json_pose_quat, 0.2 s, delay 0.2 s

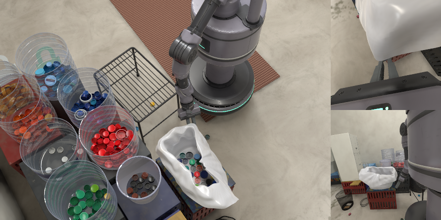R 350 219 315, 12 46 -88, 97 -26 0, 14. Camera 875 903 2199, -22 -41 -89, -83 56 -5
{"arm": {"position": [0.350, 0.219, 0.315], "rotation": [0.152, -0.768, -0.590, -0.197], "gripper": 0.014}}

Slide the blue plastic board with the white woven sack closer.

{"arm": {"position": [0.358, 0.247, 0.296], "rotation": [0.150, -0.769, -0.591, -0.193]}}
